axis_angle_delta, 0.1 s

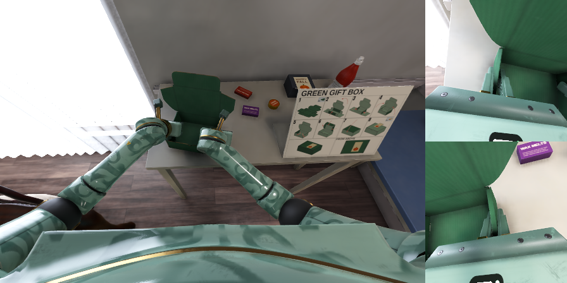R 514 -35 24, 66 -15 -74, -21 -98 0, 8. L 550 143 36, 67 -16 -73, -22 -98 0, 11. Base. Camera 147 -2 583, 50 -1 -87, -2 -100 0

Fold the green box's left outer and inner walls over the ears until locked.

right position: 0.0 -0.2 -2.0; rotation: -0.87 -0.32 0.39 0.7; gripper: 0.7
left position: 0.2 0.6 -0.3; rotation: 0.82 0.40 0.41 1.2; gripper: 0.6
base: 0.0 0.0 0.0
